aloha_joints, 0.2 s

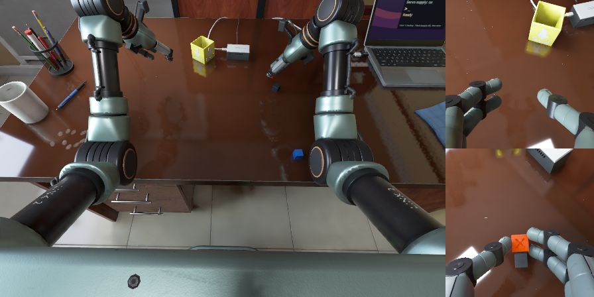R joints 47 0 78 22 -105 49, 673 -148 817, 30 37 -88, 78 -63 0, 17, tips 0 -17 146, 12 17 146, -12 18 146. L joints 45 2 89 14 -102 74, 688 201 856, 50 -21 -84, -37 -93 0, 43, tips 0 30 145, 12 -29 147, -12 -30 147. Torso joints 513. Camera 122 2 1259, 51 1 -86, 2 -100 0
[0.787, 0.030, 1.550, 0.243, -1.787, 1.295, 0.34, 0.000, 0.030, 0.145, 0.012, -0.029, 0.147, -0.012, -0.030, 0.147, 0.823, -0.005, 1.367, 0.391, -1.838, 0.851, 0.14, 0.000, -0.017, 0.146, 0.012, 0.017, 0.146, -0.012, 0.018, 0.146, 0.513]

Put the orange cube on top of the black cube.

[0.787, 0.031, 1.550, 0.243, -1.787, 1.295, 0.34, 0.000, 0.031, 0.146, 0.012, -0.029, 0.147, -0.012, -0.030, 0.147, 0.782, 0.029, 1.426, 0.425, -1.858, 0.854, 0.02, 0.000, -0.013, 0.145, 0.012, 0.015, 0.146, -0.012, 0.016, 0.145, 0.513]
